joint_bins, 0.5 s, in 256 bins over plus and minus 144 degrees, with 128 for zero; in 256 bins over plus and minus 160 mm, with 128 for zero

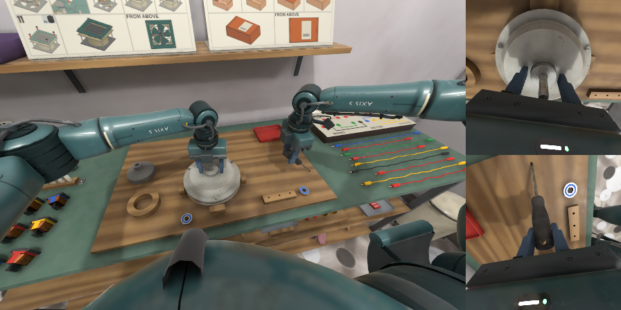R joints 108 58 -117 106 -85 78 -44, 443 -294 132, 0 -3 -100, -100 1 0, 32. L joints 86 9 -94 82 -93 85 -119, 466 -21 105, 0 0 -100, -20 -98 0, 60. Torso joints 386. Base. Camera 109 -18 517, 70 -16 -70, -22 -98 0

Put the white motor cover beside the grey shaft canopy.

120 122 127 127 123 120 134 66 128 128 128 128 128 128 128 116 128 128 128 128
